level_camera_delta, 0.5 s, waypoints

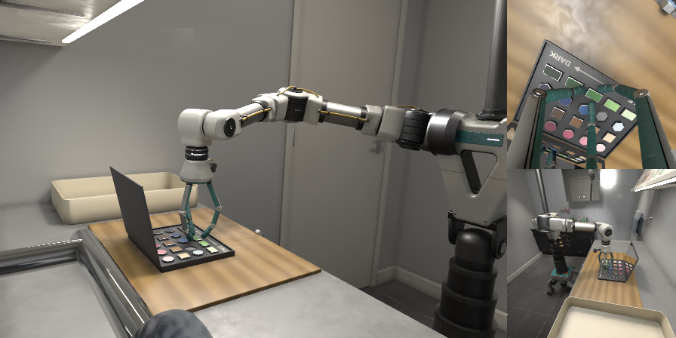R -138 356 944, 0 100 -1, 59 -1 -81, 26, tips 0 -17 198, 17 9 199, -19 11 199. Base. Camera 1228, 1 18 98, 100 -4 0

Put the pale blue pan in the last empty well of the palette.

R499493500500500500502t500497501i501501500m501499500 B500500500
